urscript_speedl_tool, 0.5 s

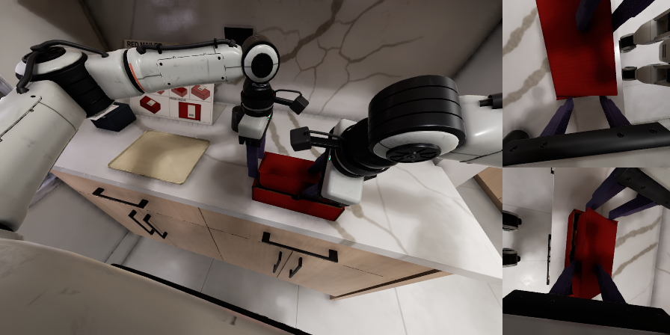R 145 322 247, -1 91 42, 31 -40 86, 49. L 15 346 330, 1 100 0, -28 0 -96, 64. Base. Head 16 48. Camera 1346, 0 74 67, 100 0 0

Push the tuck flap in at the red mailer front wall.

speedl(in_tool([-0.007, -0.036, 0.019, 0.57, 0.01, 0.00]), a=5) # right
rq_move(123) # right
speedl(in_tool([0.000, 0.000, 0.000, 0.00, 0.00, 0.00]), a=5) # left
rq_move(127) # left
set_base([0.000, 0.000, 0.000])
set_head([0.00, 0.00])
